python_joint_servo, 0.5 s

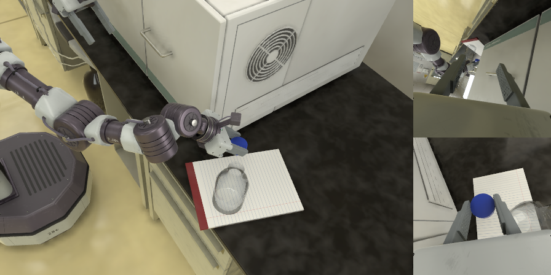R joints 47 59 31 50 -75 -51 -138, 554 -740 789, 70 -23 -67, -30 -95 1, 45. L joints 101 -9 -67 103 -69 -16 135, 383 -297 906, 19 -73 -65, 93 35 -11, 66. Torso joints 611. Camera 112 -1113 1562, 39 46 -80, 82 -57 8
right.servo_j([0.821, 1.025, 0.538, 0.879, -1.313, -0.890, -2.406])
right.gripper.move(0.045)
left.servo_j([1.759, -0.164, -1.170, 1.795, -1.205, -0.276, 2.355])
left.gripper.move(0.066)
torso.move(0.611)

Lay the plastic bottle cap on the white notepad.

right.servo_j([0.435, 0.909, 0.729, 1.081, -1.239, -0.764, -2.422])
right.gripper.move(0.036)
left.servo_j([1.757, -0.163, -1.170, 1.795, -1.205, -0.277, 2.353])
